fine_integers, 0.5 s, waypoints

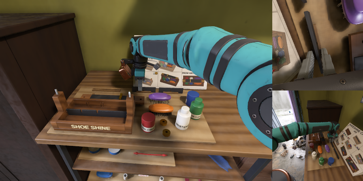R 696 594 839, 0 0 -100, -95 -31 0, 18. Camera 98 366 1245, 77 32 -55, 38 -92 -1
69564,59361,83932,25385,-18500,24,1772

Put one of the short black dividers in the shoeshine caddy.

69556,59343,83898,25385,-18514,48,0
